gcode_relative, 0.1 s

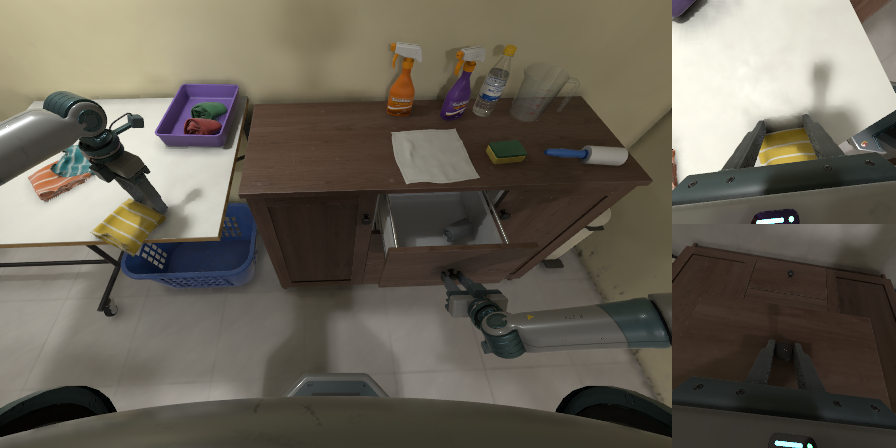R 472 -332 656, 77 3 -64, -4 100 0, 34. L 597 479 844, 0 0 -100, -45 -89 0, 70. Base. Head 0 56. Camera 126 -1 1444, 56 0 -83, 0 -100 0

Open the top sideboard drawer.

T1 G91 G1 X-1.7 Y-0.3 Z0.0 A0.0 B0.0 C0.0 S24.1
